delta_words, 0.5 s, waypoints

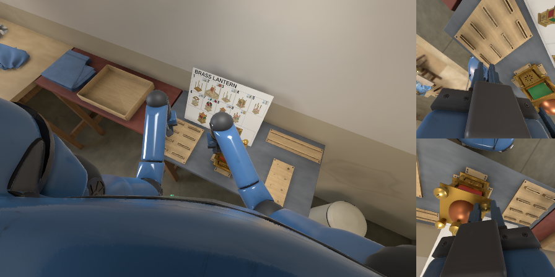R 44 756 323, 0 100 0, -100 0 -8, 24. L -180 759 419, 0 100 0, 98 0 18, 13. Base. Camera 948, 0 89 45, 100 0 0

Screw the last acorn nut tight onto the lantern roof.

R down 1 cw 41 close 5 L right 0
